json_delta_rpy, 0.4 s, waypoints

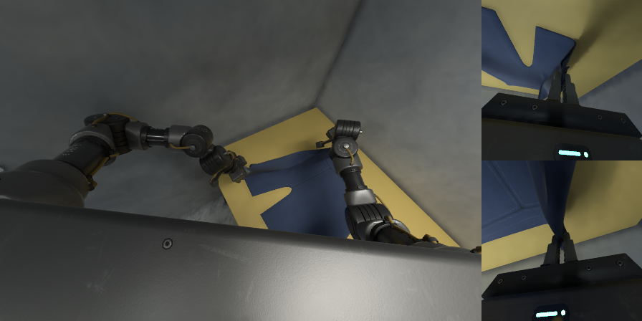R 614 -381 894, 32 -29 -90, 83 55 12, 9. L 427 21 926, 30 -44 -85, 83 56 0, 6. Base. Camera 116 7 1563, 49 5 -87, 11 -99 0

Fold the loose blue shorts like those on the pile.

{"right": {"position": {"x": -22.5, "y": -14.8, "z": 10.0}, "rotation": {"roll": 1.7, "pitch": -2.2, "yaw": 0.0}, "grip": 0.05}, "left": {"position": {"x": -43.5, "y": -29.5, "z": 13.7}, "rotation": {"roll": 0.0, "pitch": 0.1, "yaw": 0.0}, "grip": 0.06}}
